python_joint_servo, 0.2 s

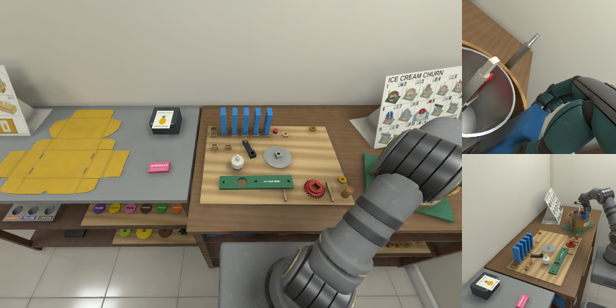R joints 41 35 -13 83 -42 46 85, 333 -483 1007, -2 -11 -99, -32 -94 11, 43, tips 13 9 104, 20 65 105, 5 65 105. Torso joints 577. Base. Head 0 52. Camera 15 158 1542, 61 0 -79, 0 -100 0
arm.servo_j([0.707, 0.612, -0.232, 1.446, -0.726, 0.795, 1.480])
arm.gripper.move(0.043)
arm.move_thumb(0.013, 0.009, 0.104)
arm.move_index(0.020, 0.065, 0.105)
arm.move_middle(0.005, 0.065, 0.105)
torso.move(0.577)
base.move(0.000, 0.000, 0.000)
head.move(-0.001, 0.909)

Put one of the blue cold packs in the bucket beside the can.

arm.servo_j([0.701, 0.622, -0.237, 1.454, -0.732, 0.783, 1.495])
arm.gripper.move(0.028)
arm.move_thumb(0.014, 0.032, 0.100)
arm.move_index(0.019, 0.053, 0.103)
arm.move_middle(0.005, 0.054, 0.102)
head.move(-0.003, 0.908)
